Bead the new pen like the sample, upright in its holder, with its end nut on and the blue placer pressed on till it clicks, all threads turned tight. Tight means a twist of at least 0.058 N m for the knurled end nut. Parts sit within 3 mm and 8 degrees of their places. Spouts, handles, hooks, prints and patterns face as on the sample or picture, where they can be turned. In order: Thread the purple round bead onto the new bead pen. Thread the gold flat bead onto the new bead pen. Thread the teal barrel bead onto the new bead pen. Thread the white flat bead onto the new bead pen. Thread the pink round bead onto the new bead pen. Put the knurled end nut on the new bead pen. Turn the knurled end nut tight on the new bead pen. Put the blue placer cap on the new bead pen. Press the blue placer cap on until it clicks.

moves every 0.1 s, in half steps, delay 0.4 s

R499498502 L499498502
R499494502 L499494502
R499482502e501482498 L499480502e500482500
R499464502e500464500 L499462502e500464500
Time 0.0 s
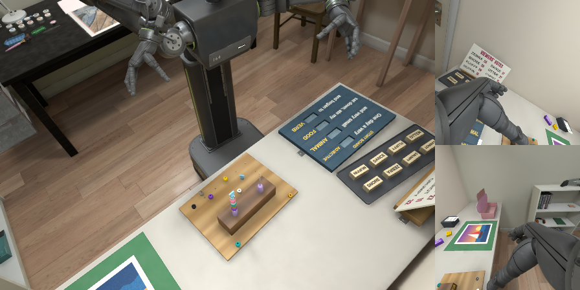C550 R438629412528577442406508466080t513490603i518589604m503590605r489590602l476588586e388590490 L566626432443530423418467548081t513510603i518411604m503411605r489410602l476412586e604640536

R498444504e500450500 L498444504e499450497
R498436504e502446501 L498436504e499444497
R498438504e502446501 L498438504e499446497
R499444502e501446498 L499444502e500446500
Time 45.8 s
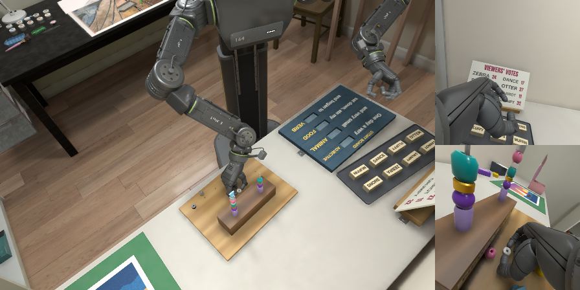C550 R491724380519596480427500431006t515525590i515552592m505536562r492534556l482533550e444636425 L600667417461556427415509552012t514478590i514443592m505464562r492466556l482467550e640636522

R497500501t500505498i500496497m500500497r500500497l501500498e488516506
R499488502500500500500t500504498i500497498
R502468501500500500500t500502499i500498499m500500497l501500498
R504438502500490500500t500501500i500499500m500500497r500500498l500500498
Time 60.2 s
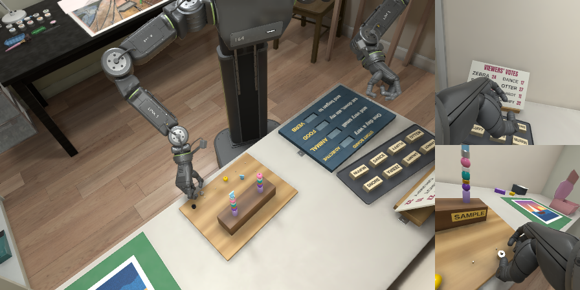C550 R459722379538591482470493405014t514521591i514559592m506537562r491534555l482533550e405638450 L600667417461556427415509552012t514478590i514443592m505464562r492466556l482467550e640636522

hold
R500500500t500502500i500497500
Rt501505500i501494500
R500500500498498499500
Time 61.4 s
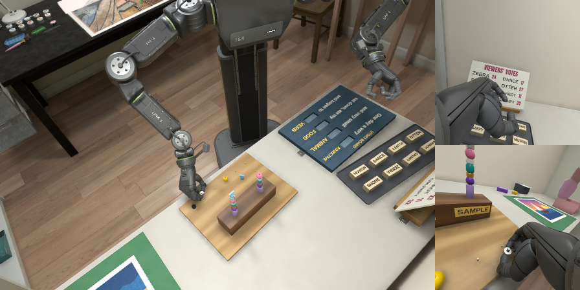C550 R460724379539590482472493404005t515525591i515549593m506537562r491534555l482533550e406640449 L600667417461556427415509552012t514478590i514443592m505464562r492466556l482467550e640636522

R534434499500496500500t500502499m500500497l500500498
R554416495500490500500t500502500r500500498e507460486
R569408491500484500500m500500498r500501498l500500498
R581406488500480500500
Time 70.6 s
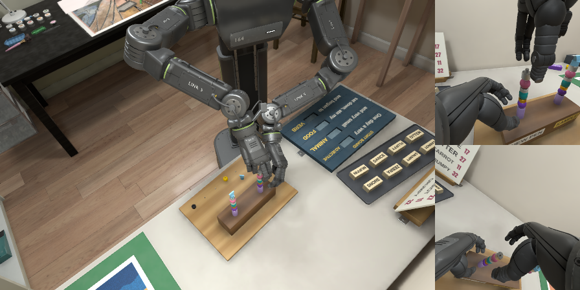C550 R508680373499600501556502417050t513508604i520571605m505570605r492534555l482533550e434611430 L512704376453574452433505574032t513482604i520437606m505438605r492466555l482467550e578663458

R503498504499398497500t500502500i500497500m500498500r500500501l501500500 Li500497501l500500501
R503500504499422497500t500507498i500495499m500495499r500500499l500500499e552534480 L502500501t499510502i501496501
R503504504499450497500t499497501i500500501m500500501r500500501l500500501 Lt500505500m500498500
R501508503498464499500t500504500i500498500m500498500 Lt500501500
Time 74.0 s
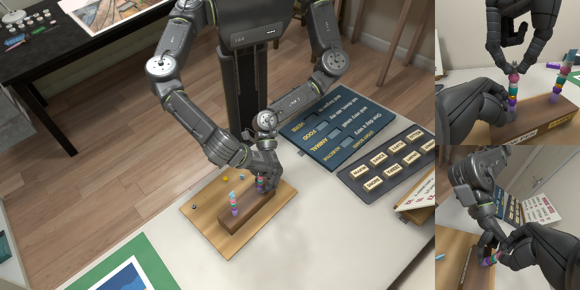C550 R508685372498600500600502498007t514531604i519549604m505551605r492534553l483533548e439628426 L509706373453574452433505574011t513472604i520448605m505449604r492466554l483467549e573663457

R504498506499608497500r500500498l500500498e512478499
R503496504499614497500 Lr500500498l500500498
R503496499498622499500
R503496499497628501500t499510497i500496499m500492497r500501498l500501499e572496479
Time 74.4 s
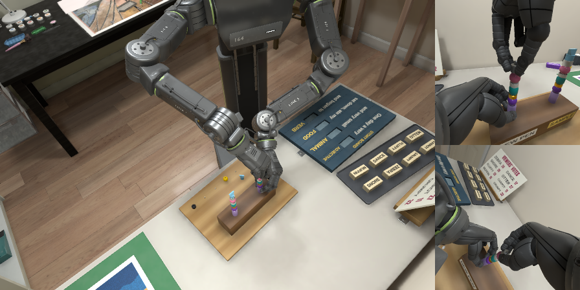C550 R508685373499600501576501435006t514531604i519549604m505551605r492534551l482533546e434615429 L509706373453574452433505574011t512473604i520449605m505450604r492466551l483467546e573663457

R504496500497630501500e595490477 Lt503487496r500499498l500499499
R504496502497632501500e615476482
R503498504499632502500e638462491
R503496504499620502500e640460500
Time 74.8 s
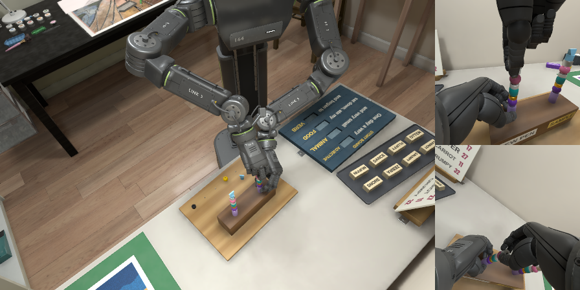C550 R508685373500600501525501403006t514531604i519549604m505551605r492534549l482533545e440614427 L509706373453574452433505574011t512473604i520449605m505450604r492466550l482467545e573663457

R503494504499580502500 Lr499499499l500499499
R503496504499540502500t498510496r499501499l500501499
Rt498508497i500498499m500493497
Rt498506498i500499500
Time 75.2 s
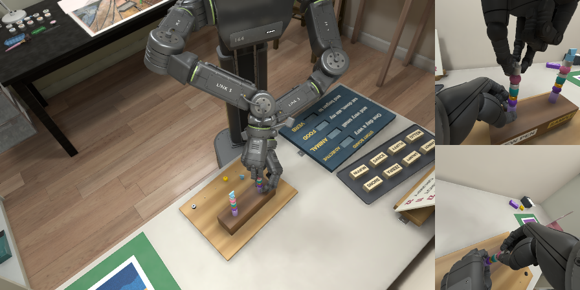C550 R509685373501600500444501417005t514531604i520547604m505551605r492534548l482534544e460609425 L509706373453574452433505574011t512473604i520449605m505450604r492465548l482466544e573663457

Rr500501500
Rt499504499m500496499
Rt500501500m500499500r501500500e510494503
R501498503500486500500t500500499i500501500m500501500r500499500
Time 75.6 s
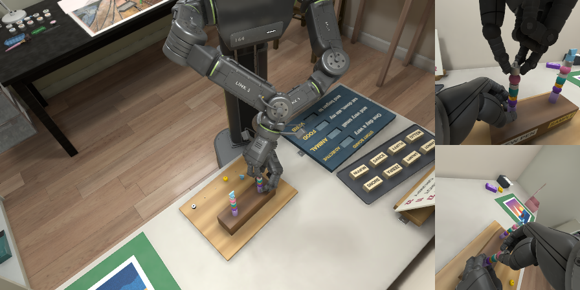C550 R509684373500600500430500429006t513531604i520547604m505551605r491535547l482535543e466608425 L509706373453574452433505574011t513473604i520449605m505450604r491465547l482465543e573663457

R499498502500448500500t500499500i500502500m500501500e471476506
R499498502500408500500t500498500i500503500m500502500e421492502
R498498504500380500500t500498500i500503500m500503500e382518501
R498496504500370500500t499494500i500506500m500505500r500500501l500500501e369538504
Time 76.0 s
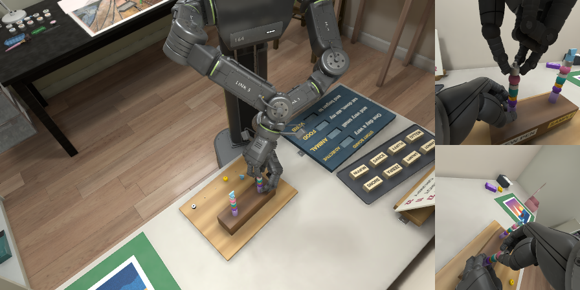C550 R509684373500600500433500426008t514529604i520548605m505552606r492535547l482535543e467606426 L509706373453574452433505574011t513473604i520449605m505450604r491465547l482465543e573663457

R498496504498368499500t499494500i500506500m500503500r500501504l501498502e373552510
R499498502498370499500r500499505l500498504
R499498502499376497500r500499503l500499503
R499496502499384497500r500500502
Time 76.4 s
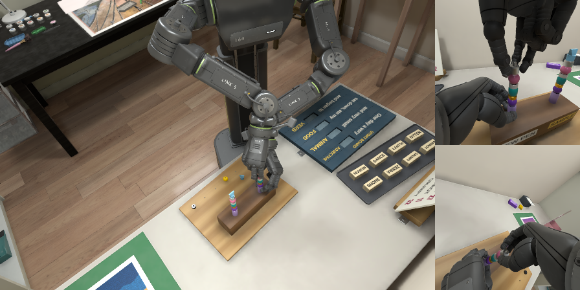C550 R509684373500600501495501400017t513525604i520553605m505556606r492535548l482535543e450607426 L509706373453574452433505574011t513473604i520449605m505450604r491465547l482465543e573663457

R498496499499390497500r500500502l501500501
R499496497499394497500l501500501e482548500
R501496498499392497500r500500502l500500501
R502496501499384497500r500500502l500500501
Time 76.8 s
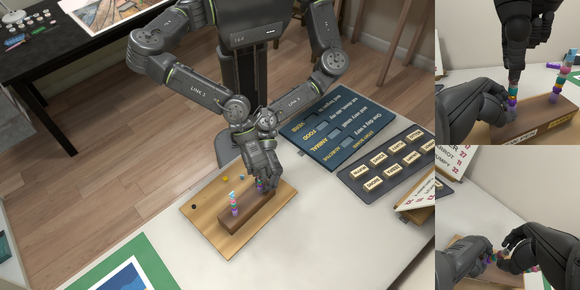C550 R508685373499600501556502417022t513522604i520557605m505557606r492534552l482533547e436613429 L509706373453574452433505574011t513473604i520449605m505450604r491465547l482465543e573663457

R501498503499374497500l500500501
R503498504500368496500l500500501
R503498504500384496500l500500501
R505498504500424496500l500500501e586516482
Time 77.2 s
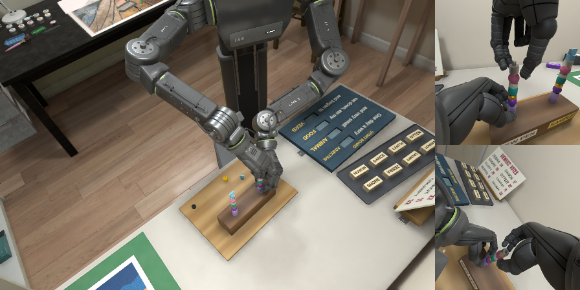C550 R508684372498600501597502476022t513522604i520557605m505557606r492534555l482533548e434623428 L509706373453574452433505574011t513473604i520449605m505450604r491465547l482465543e573663457

hold
R500498504
R500498504499498502500l501500501
hold
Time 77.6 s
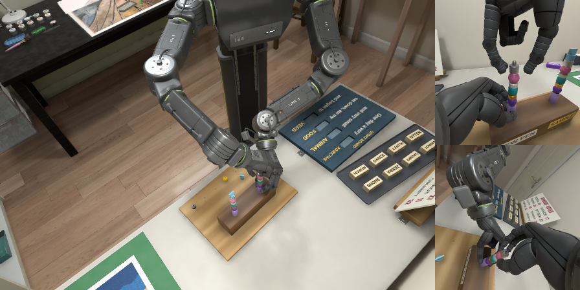C550 R508684372501600501593499536022t513522604i520557605m505557606r492534555l482533549e449631424 L509706373453574452433505574011t513473604i520449605m505450604r491465547l482465543e573663457

Lt502488496m499505498r500499500
R501498503t500504500i500497500m500495499
R502498501t500505500m500494499
R501498498499502502500i500497501m500494500
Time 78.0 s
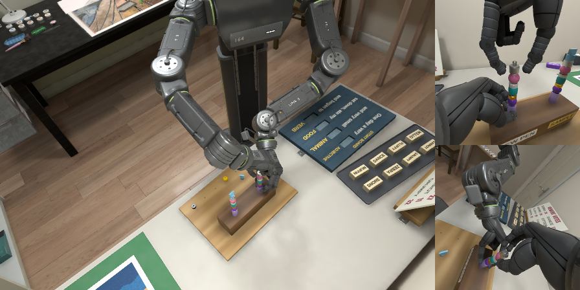C550 R508684372501600500592499538022t513522604i520557605m505557606r492534555l482533550e450631424 L509706373453574452433505574011t513473604i520449605m505450604r491465547l482465543e573663457

R503498499t500504500i500496500m500496500
Rt500504500i500495500
R503498504500502500500t500503499i500498499
R501498503500518500500t501509497i499496499m500495498r500500498l500500498
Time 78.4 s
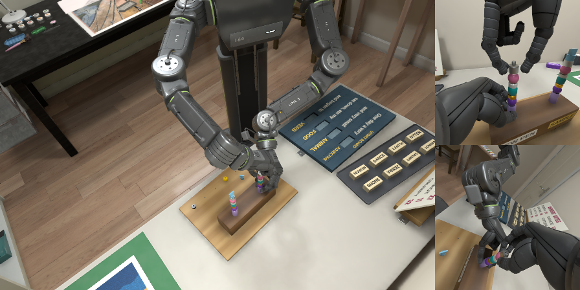C550 R508684372500600500593500538014t513526604i520554605m505551605r492534555l482533550e451631424 L509706373453574452433505574011t513473604i520449605m504450604r491464547l482465543e573663457

R501498503500558500500t501514495i499494498m500492497
R498498504499596502500r500500497
R499496506498620499500t501514495i499493498m500492497l501500498e404454525 Le498498499
R501496507499624497500t501516494i498492497m500492496r500500498
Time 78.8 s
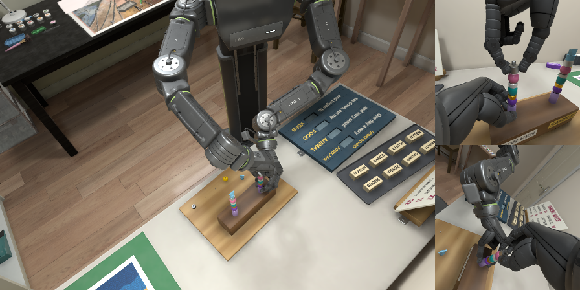C550 R509684372500600500594500535009t513529604i520551605m505550605r492534555l482533550e450631424 L509706373453574452433505574011t513473604i520449605m504450604r491464547l482465543e573663457

R503496508497616496500t502518493i498492497m499491495r500500498l501500498
R503496508499608497500t501517493r500500498l500500498
R503498508501604498500i499493497m500492496r500500498l500500498e513438504
R502498505501606498500t501516494r500500498l500500498e519474498
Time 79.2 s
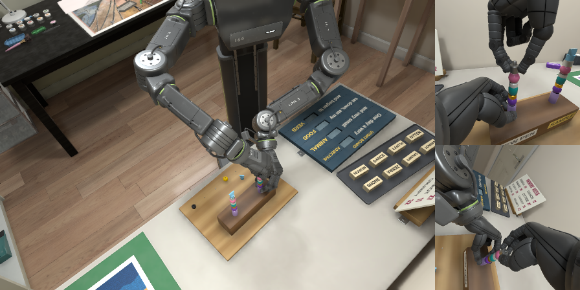C550 R508684372498600500596502474006t513530604i520549605m505548605r492534552l483533547e436624427 L509706373453574452433505574011t513473604i520449605m504450604r491464547l482465543e573663457

R501496503498610499500
R503496499496620498500 Lt502492498i499504499m500502499
R504496500498626499500t501515495i498493498r500501499l500501499e572498479
R504496500497632501500t501514495i498494498m499493497e597494478
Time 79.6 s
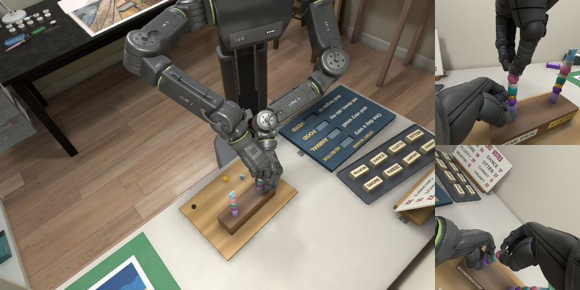C550 R508685373499600501556502417006t513530604i521549604m506548605r492534549l482533545e435613429 L509706373453574452433505574011t513473604i520449605m504450604r491464547l482465543e573663457

R504496502499632502500r500501499e618486481
R503498504499632502500t501512495l500501499e637470492
R502496505499616502500r499501499e632468501
R502494505499576502500t501512496
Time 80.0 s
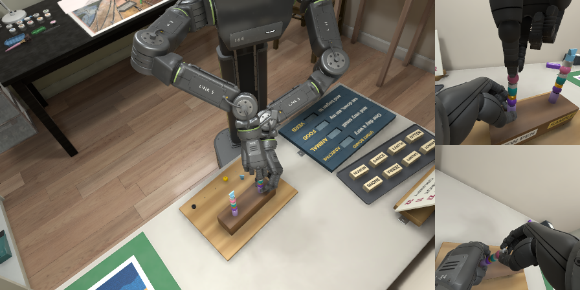C550 R509684372501600501495501400006t513530604i520550605m506548605r492535548l482534544e445612426 L509706373453574452433505574011t513473604i520448605m504450604r491464547l482465543e573663457

R502494505499538502500t501514495
Rt501516494i498492497m499492496
R498498504 Lt501490497i499506498m500503498
Rm500492496 Lt501489497m500504498
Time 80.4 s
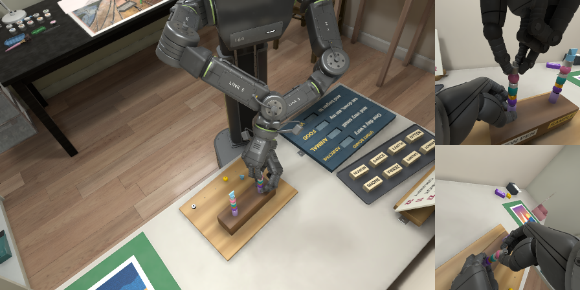C550 R509684372501600499432500427006t513530604i520550605m505548605r491536547l482535543e465607425 L509706373453574452433505574011t513473604i520448605m504450604r491464547l482465543e573663457

Rt500509497i499495499m500495498 Lt501488497i499507498
Rt500501500i500499500m500499500
R501498503502482501500t500499500i500501500m500501500
R500498500500442500500t500499500m500502500e463484502
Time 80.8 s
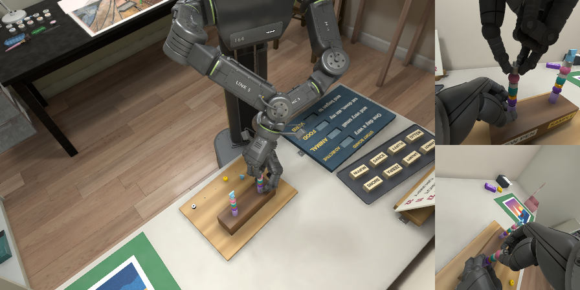C550 R509684372500600500430500429006t513530604i519550605m505548605r491536547l482535543e467607426 L509706373453574452433505574011t513473604i520449605m504450604r491464547l482465543e573663457

R499498502500404500500t500499500i500502500m500502500e417494502
R498498504500380500500t500498500i500502500m500503500e381518503
R499498506500370500500t500494500i500506500m500507500r500500501l500500501e367546505
R498498504500368500500m501506500r500497503l500499503
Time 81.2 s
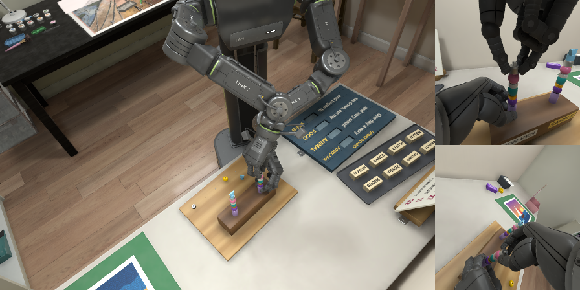C550 R509684372500600500438500421010t513528604i520551605m504549605r491536547l482535543e464606426 L509706373453574452433505574011t513473605i520449605m504450604r491464547l482465543e573663457

R499498502498370499500i500502500r500499505l501498504
R499498502499378497500t499498500l501499504
R499498502499386497500r500500502l500500503
R500496500499392497500i500501500r500500502l500500502 Lt500488496
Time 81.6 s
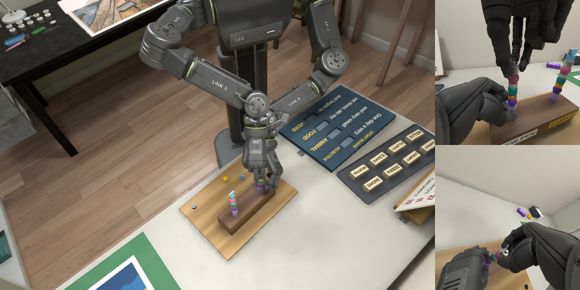C550 R509684373499600501507501400020t513524604i520556605m505555605r491535548l482534544e444610427 L509706373453574452433505574011t513473605i520449605m504450604r491464547l482465543e573663457

R499496497499394497500i500501500e487556496
R501496498499390497500r500500502l500500501
R502498501499382497500r500500502l500500501
R501498503499374497500
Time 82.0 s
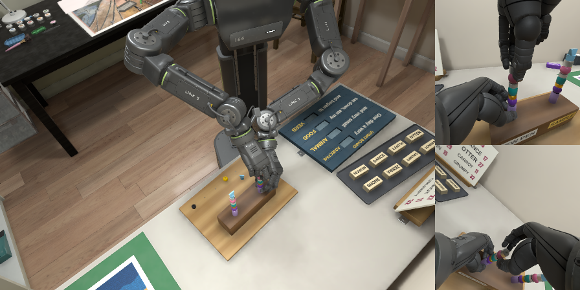C550 R508684373498600501575502434022t512522604i520557605m505557605r491534553l482533548e435614429 L509706373453574452433505574011t513473604i520449605m504450604r491464547l482465543e573663457

R503498504502368496500e599558474
R505498504502388496500l501500501
R506496505500428496500
hold
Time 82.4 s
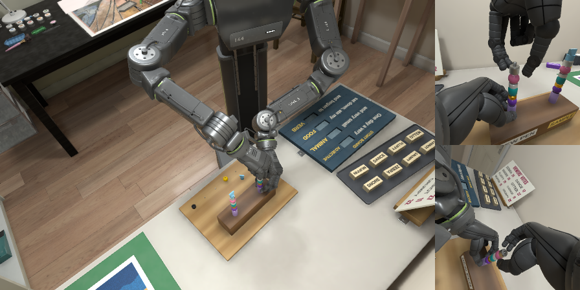C550 R508684372499600500600501497023t512522604i520557605m505557605r491534555l482533549e437627427 L509706373453574452433505574011t512473604i520449605m504450604r491464547l482465543e573663457

R500498504499490502500
hold
hold
hold
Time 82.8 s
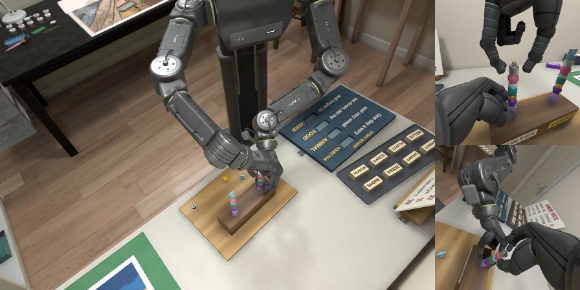C550 R509684372501600500593499537023t512522604i520557605m505557605r491534555l482533550e450631424 L509706373453574452433505574011t512473604i520449605m504450604r491464547l482465543e573663457

R501500503t500505500i500496500m500495500
R499500502500502500500
Ri500495500m500495500
Rt500504500i500495500m500495500
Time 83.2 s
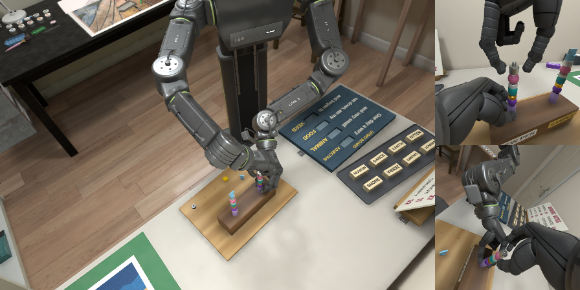C550 R508684372500600500592500538023t512522604i520557605m505557605r491534555l482533550e451631424 L509706373453574452433505574011t512473604i520449605m504450604r491464547l482465543e573663457

R501500503500502500500t500504500i500495500
R501500503499510502500t501505499i500498499m500497499l500500499
R501500503499546502500t501512496i499496498m500495497r500500498l500500498
R501498503499586502500t502517493i499493497m499493496e416472518
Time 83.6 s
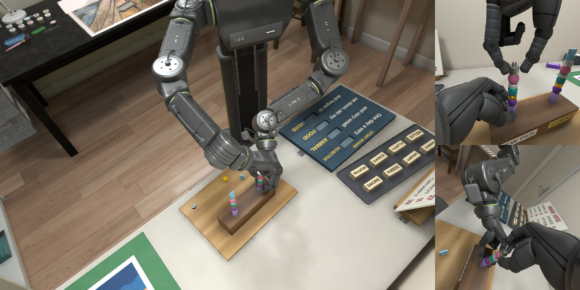C550 R508684372500600501593500538012t513527604i520552605m505551605r491534555l482533550e451631424 L509706373453574452433505574011t512473604i520449605m504450604r491464547l482465543e573663457

R500498504498614499500i499492497r500500498l501500498
R499496506498626499500t503516494i498490497m499493497r500500498l501500498
R503496508497620496500t503516494i497488496r500500498e458422518
R504496506497610496500r500500498l500500498 Lt502491497m501503499
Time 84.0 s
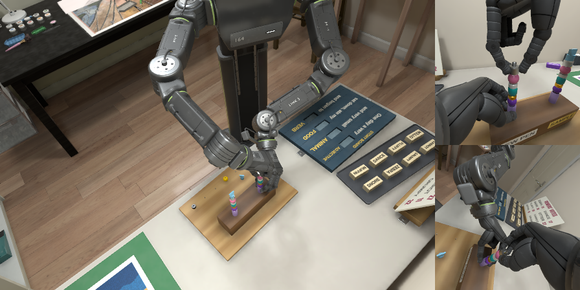C550 R508685372498600500600502507006t512531603i520551605m505548604r491534554l482533548e444630425 L509706373453574452433505574011t512473604i520449605m504450604r491464547l482465543e573663457

R504496506500604496500t503517493i498487495r500500498l500500498e510426507 Lt502493498i499506498m501502500
R504498506501604498500e518464500
R503496504501608498500t503516494m501495498r500500498l500500498 Li499505498
R502496501498616499500 Lt502491498m500502499
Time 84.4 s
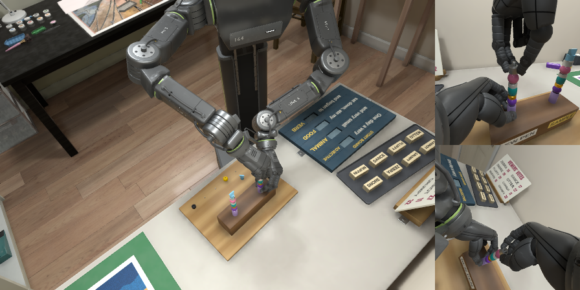C550 R508685372499600500581501441004t512531603i520551605m504546603r492534551l482533546e434617429 L509706373453574452433505574011t512473604i520449605m505450604r491464547l482465543e573663457

R503496499498626499500t504515495i497489496m500496499r500501498l500501498 Lt502490497i499506498m500503499
R504498502497630501500t503514495i497491497e588498478 Lt502488497
R504498502497632501500t503512495i498491497m500498499e607492480 Lt502488496i498507497m500504498
R503498504499632502500t503511496i499492497r500501499l500501499e632474488
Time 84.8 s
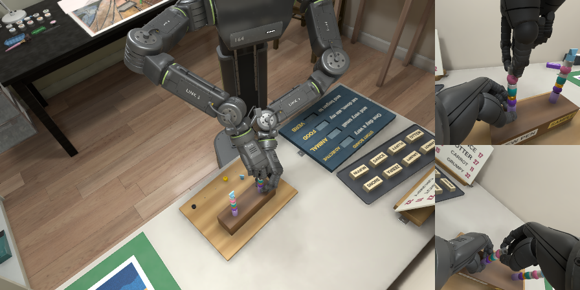C550 R508685373500600501538501407004t512531603i521550605m505546604r492534549l482533544e438612428 L509706373453574452433505574011t512473604i520449605m505450604r491464547l482465543e573663457

R503498504499626502500t502509497m501500500e640468499 Lt502491497m499503498
R502496505501590503500i498491497 Li499507498
Rt502510497i497490497m500499500r500501499
R500496504501516503500t503511496m500497499e526500501 Lm500503499
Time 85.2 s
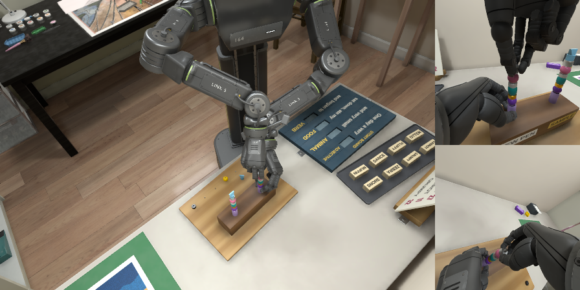C550 R508685372501600500454501411005t512531604i521551605m505546604r492535548l482535543e453610425 L509706373453574452433505574011t513473604i519448605m506450604r491464547l482465543e573663457

hold
R501498503t503510497i499492497m500498499
Rt502509497
Rt501507498i499494498m500499500
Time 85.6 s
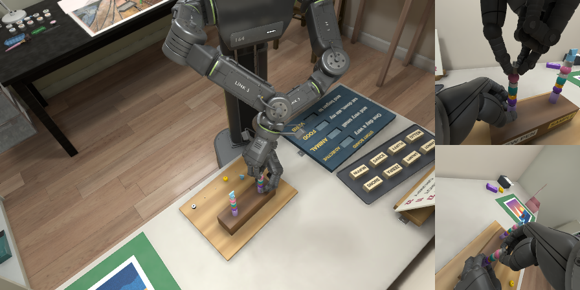C550 R508685373500600500430500428005t512531604i520551605m505547605r492536547l482535542e466607426 L509706373453574452433505574011t513473604i520449605m505450603r491464547l482465543e573663457

Rt500502499i499498500m500499500
R501498503500492500500t500499500i499501500m500501500
R499498502500456500500t500499500i499501500m500502500
R499498502500414500500t500499500i500502500m500503500
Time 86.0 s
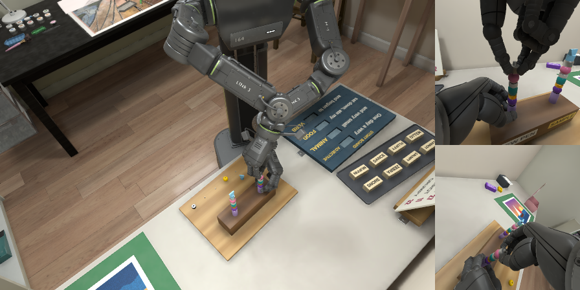C550 R509684372500600500430500429006t513530604i520551605m505546605r492536547l482535542e467607426 L509706373453574452433505574011t513473604i520448605m505450604r491464547l482465543e573663457

R500500504501384498500t500498500i500502500m500503500e385518500 Lt500490497
R499498506501372498500t500494500i500505500m500508500r500499501l500500501e365542504
R498498504499370497500t500494500i500503499m500508500l500499503
R497496501498370499500r500498505l500498505
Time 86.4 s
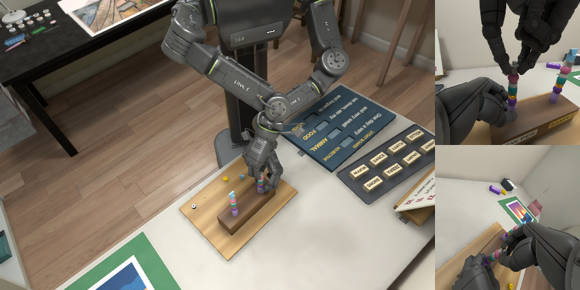C550 R509684372499600500447500415009t513528604i520553606m505548605r492536547l482535542e462605426 L509706373453574452433505574011t513473604i520448605m505450604r491464547l482465543e573663457

R499498502498376499500r500499504l500499503
R501498503499384497500
R500498500499390497500r500500502l501499502
R501496498499392497500l501499503e473570500
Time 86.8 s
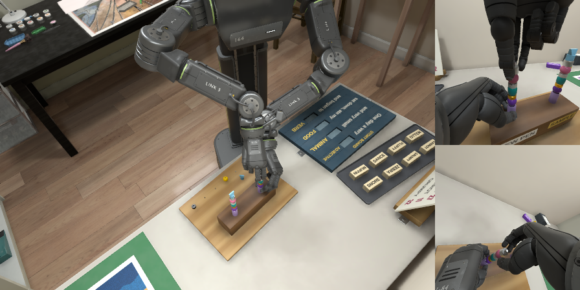C550 R508685373499600501520501402021t512523604i520557605m505556605r492535549l482534545e441611427 L509706373453574452433505574011t512473604i520449605m505450604r491464547l482465543e573663457

R499496497499390497500r500500502
R500498500501382498500r500500502
R499498502501374498500l500500501
R503498504500368496500r500500502e593554472
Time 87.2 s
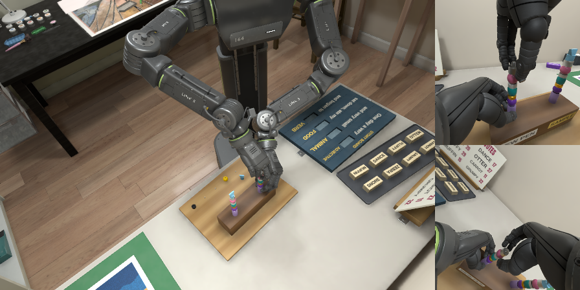C550 R508685373498600500577502437022t513522604i520557605m505557605r492534552l482533548e434616429 L509706373453574452433505574011t512473604i520449605m505450604r491464547l482465543e573663457

R505498504500380496500
R505498504500418496500
hold
hold
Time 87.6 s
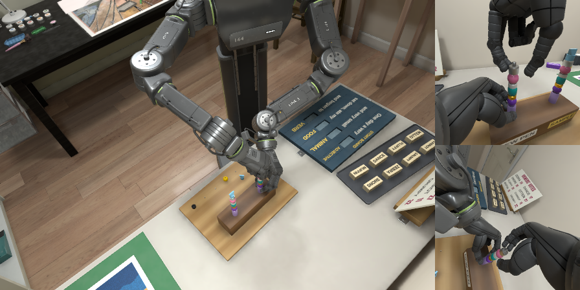C550 R508684372498600500600502503022t512522604i520557605m505557605r492534555l482532550e440630426 L509706373453574452433505574011t512473604i520449605m505450604r491464547l482465543e573663457

R500498504
hold
R503498504t500503500i500498500m500497500
R504498502t500504500i500492500m500496500
